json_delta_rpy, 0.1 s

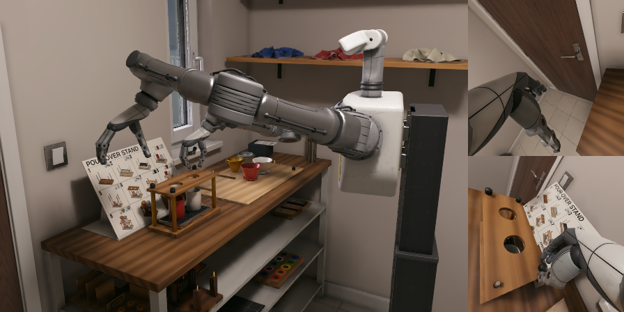R 713 -120 1047, 0 0 -100, 84 54 0, 26, tips 15 29 134, 25 71 136, 7 72 136, -11 43 70. L 677 410 1229, 0 0 -100, -71 -71 1, 104, tips 9 10 133, 25 -112 135, 7 -113 135, -11 -113 131. Base. Camera -7 1433 1564, 32 -91 -27, -94 -33 -1

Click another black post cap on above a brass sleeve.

{"right": {"position": {"x": -2.7, "y": -3.7, "z": 4.1}, "grip": 0.26}}
